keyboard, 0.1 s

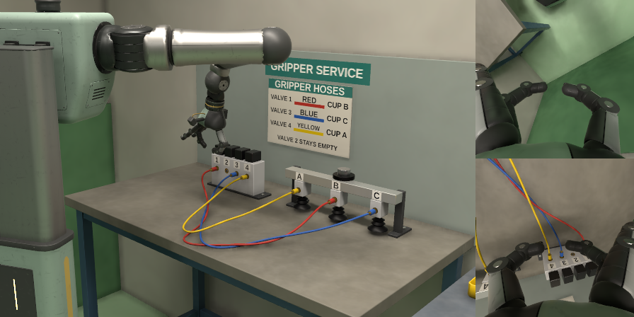R -91 444 1793, -13 97 19, -71 -23 66, 30, tips 0 -25 129, 23 101 130, 0 23 131, -23 101 131. L -769 413 1972, 11 99 6, -99 12 -10, 21, tips 0 20 129, 23 -101 130, 0 -19 131, -23 -103 129. Base. Camera 645, 0 25 97, 100 0 0

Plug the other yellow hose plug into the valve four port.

R> r1 s1 z19 thumb 0 -4 2 middle 0 3 3
